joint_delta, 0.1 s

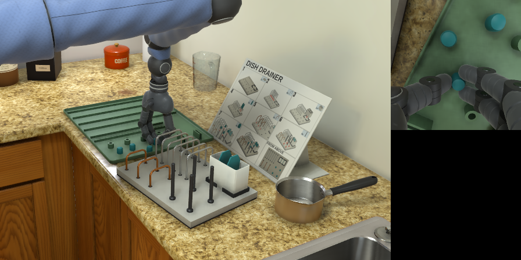R joints 98 29 -121 97 -61 4 63, 779 -143 28, 0 3 -100, -7 100 3, 8, tips 0 -16 176, 15 13 178, -15 15 178. Torso joints 843. Base. Camera -488 -1189 839, 74 52 -43, 59 -81 4

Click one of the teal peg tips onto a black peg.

R504501502503496502502492t500506498i500496498m500495498
